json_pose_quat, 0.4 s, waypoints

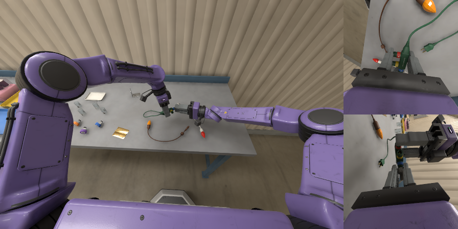R 565 -5 108, 26 95 -14, -1 15 99, 17. L 534 56 105, -20 -23 -95, 89 36 -27, 39. Camera 126 4 593, 63 3 -78, 5 -100 0
{"right": {"position": [0.565, -0.005, 0.108], "rotation": [0.105, 0.082, 0.751, 0.646], "gripper": 0.017}, "left": {"position": [0.534, 0.056, 0.105], "rotation": [0.020, -0.547, -0.823, 0.151], "gripper": 0.039}}

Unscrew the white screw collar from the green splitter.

{"right": {"position": [0.565, -0.006, 0.106], "rotation": [0.178, 0.001, 0.697, 0.694], "gripper": 0.011}, "left": {"position": [0.535, 0.056, 0.105], "rotation": [0.017, -0.546, -0.824, 0.150], "gripper": 0.029}}
